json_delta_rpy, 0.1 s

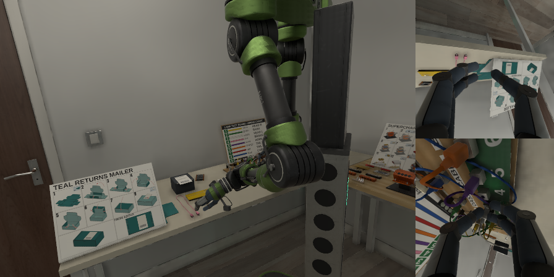R 363 -548 46, 59 15 -80, -69 61 -39, 6, tips 0 -10 145, 12 17 147, -12 10 144. L 321 233 123, 69 6 -72, 17 96 24, 21, tips 0 20 145, 12 -18 146, -12 -19 147. Base. Camera -185 863 604, 56 -80 -23, -83 -56 -9

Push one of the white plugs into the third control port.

{"right": {"position": {"x": 0.4, "y": -0.6, "z": -0.1}, "grip": 0.00, "middle": {"middle_x": 0.0, "middle_y": 1.0, "middle_z": 0.1}}}
